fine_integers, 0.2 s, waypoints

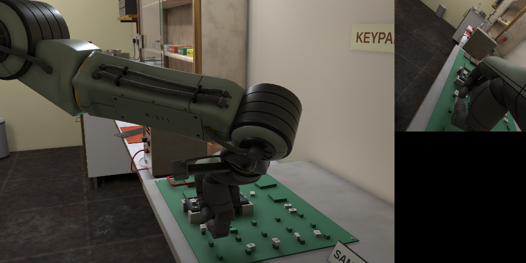R 462 -32 30, -2 14 -99, -16 98 14, 0, tips 22 42 129, 24 68 131, 8 53 80, -13 50 71. Base. Camera 397 -592 342, 7 96 -26, 100 -8 -1
46172,-3226,3035,2569,-31129,-2209,0,2192,4188,12891,2439,6847,13067,825,5258,8035,-1320,4990,7129,0,0,0

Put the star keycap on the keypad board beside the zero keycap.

45762,-608,4025,2550,-31038,-2090,0,2204,4404,12801,2437,6649,12975,825,5265,8079,-1324,4991,7122,0,0,0
